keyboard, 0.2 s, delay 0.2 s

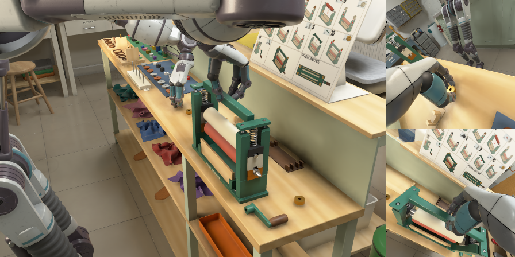R 75 429 1007, -8 100 -3, 92 8 38, 16, tips 21 41 152, 33 77 155, 8 77 154. L -83 655 1479, 0 100 0, 20 0 98, 16, tips 22 -41 152, 34 -77 154, 9 -76 153. Base. Camera 672, -2 47 88, 100 4 0

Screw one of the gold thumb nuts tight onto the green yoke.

R> f3 w1 x15 L> x15
